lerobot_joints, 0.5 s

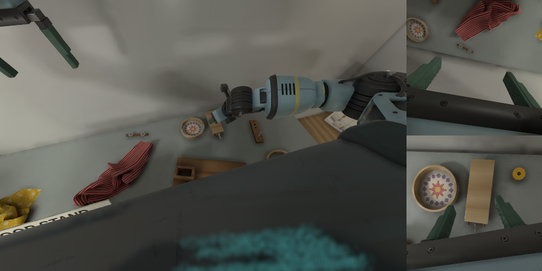R joints 98 49 -99 112 -130 59 58, 525 -197 93, 46 14 -88, 29 -96 0, 69. L joints 124 37 -74 84 99 -115 51, 517 235 416, 0 0 -100, 0 100 0, 110. Torso joints 455. Base. Head -16 57. Camera 151 -19 577, 52 -15 -84, -28 -96 0
{"right_j1.pos": 97.8, "right_j2.pos": 49.0, "right_j3.pos": -98.7, "right_j4.pos": 112.2, "right_j5.pos": -130.1, "right_j6.pos": 59.3, "right_j7.pos": 58.4, "right_grip.pos": 63, "left_j1.pos": 124.4, "left_j2.pos": 37.1, "left_j3.pos": -73.9, "left_j4.pos": 84.0, "left_j5.pos": 99.5, "left_j6.pos": -115.2, "left_j7.pos": 50.7, "left_grip.pos": 100, "t1.pos": 455.4, "forward.pos": 0.0, "left.pos": 0.0, "turn_left.pos": 0.0, "pan.pos": -16.1, "tilt.pos": 57.2}

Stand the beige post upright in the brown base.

{"right_j1.pos": 92.6, "right_j2.pos": 42.9, "right_j3.pos": -99.1, "right_j4.pos": 108.1, "right_j5.pos": -142.4, "right_j6.pos": 66.2, "right_j7.pos": 81.0, "right_grip.pos": 63, "left_j1.pos": 124.1, "left_j2.pos": 37.1, "left_j3.pos": -74.0, "left_j4.pos": 83.9, "left_j5.pos": 99.4, "left_j6.pos": -115.0, "left_j7.pos": 50.7, "left_grip.pos": 100, "t1.pos": 456.6, "forward.pos": -0.1, "left.pos": 0.0, "turn_left.pos": 0.0, "pan.pos": -16.0, "tilt.pos": 57.1}
